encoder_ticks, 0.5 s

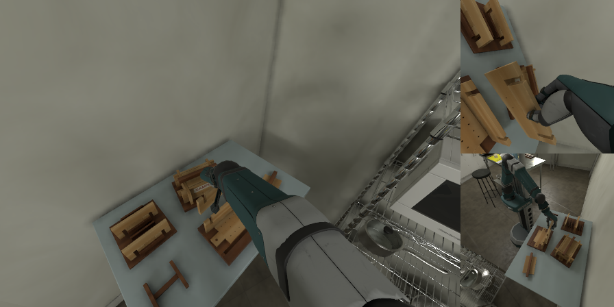R joints -86 27 92 18 -39, 113 648 1087, 39 19 -90, -45 89 -1, 7, tips 15 35 125, 21 56 125, 4 56 125. Torso joints 649. Base. Head 65 41. Camera -24 250 1609, 32 68 -66, 90 -43 0
1068,2351,3094,2252,1601,7,15,35,125,21,56,125,4,56,125,649,0,0,2048,2785,2518

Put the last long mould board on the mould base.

1122,2193,3347,2177,1591,0,14,52,119,20,46,122,4,48,121,649,0,0,2048,2784,2518
